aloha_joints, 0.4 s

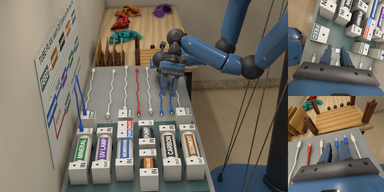R joints 7 5 89 -60 -105 -85, 388 -442 52, -33 -80 -50, -92 38 0, 29. L joints -39 26 88 -32 -110 -74, 539 -8 133, 32 38 -87, 94 -23 24, 29. Torso joints 726. Base. Camera 1103 1199 848, -31 -82 -48, -93 37 -3
[-0.674, 0.452, 1.540, -0.562, -1.925, -1.297, 0.31, 0.127, 0.081, 1.551, -1.042, -1.831, -1.489, 0.31, 0.726, 0.000, 0.000, 0.000]

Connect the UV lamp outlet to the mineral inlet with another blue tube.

[-0.674, 0.451, 1.544, -0.562, -1.926, -1.298, 0.31, 0.197, 0.069, 1.477, -1.035, -1.720, -1.454, 0.31, 0.726, 0.000, 0.000, 0.000]
